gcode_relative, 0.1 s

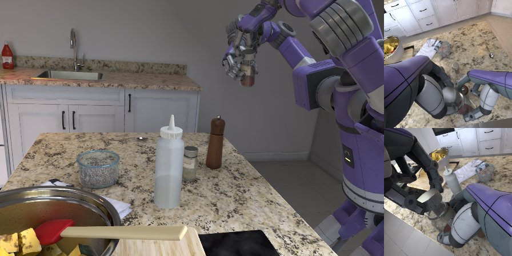R 383 -98 1238, -46 65 -60, 88 38 -27, 39, tips 15 20 124, 25 73 125, 7 75 125, -10 43 56. L 398 -78 1305, -18 -32 -93, -92 -29 28, 32, tips 16 -23 124, 24 -69 125, 7 -72 125, -10 -43 55. Camera 697 848 1353, -15 -94 -30, -99 13 8

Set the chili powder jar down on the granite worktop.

T1 G91 G1 X0.0 Y0.0 Z0.0 A0.0 B0.0 C0.0 S24.1
T2 G91 G1 X-0.5 Y7.2 Z-1.8 A0.0 B-1.1 C-3.0 S17.3
